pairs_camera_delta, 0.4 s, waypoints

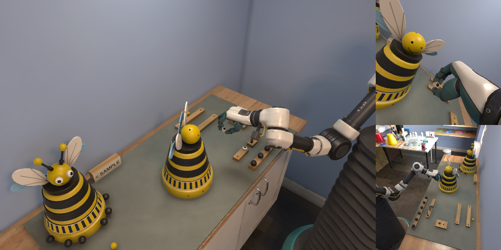R 143 15 1081, -35 50 79, -74 -66 9, 13, tips 15 33 124, 24 59 125, 7 61 125, -10 43 56, -22 42 51. Base. Camera 928, -1 -77 -63

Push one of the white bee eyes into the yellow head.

position x=-34 y=-4 z=-55 rotation rx=+13.6 ry=-8.3 rz=+7.9 grip=-13 thumb thumb_x=+3 thumb_y=+16 thumb_z=-5 index index_x=-2 index_y=-11 index_z=-4 middle middle_x=+0 middle_y=-6 middle_z=-2 ring ring_x=+0 ring_y=+0 ring_z=+0 little little_x=+0 little_y=+0 little_z=+0 | base forward=+0 left=+0 turn_left=+0.0
